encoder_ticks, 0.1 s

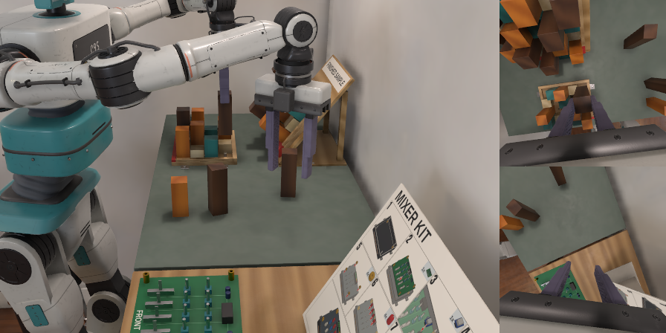R joints 100 24 -85 50 -89 103 -42, 607 -234 229, 0 0 -100, 93 -36 0, 58. L joints 106 64 -92 118 -79 97 66, 390 282 195, 1 0 -100, 20 -98 0, 37. Torso joints 394. Camera 663 -1207 675, -12 90 -42, 99 14 1
3187,2320,1080,2620,1040,3218,1574,58,3256,2779,999,3390,1152,3153,2797,37,394

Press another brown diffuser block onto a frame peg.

3187,2320,1080,2620,1040,3218,1574,58,3242,2783,993,3391,1143,3141,2793,27,394
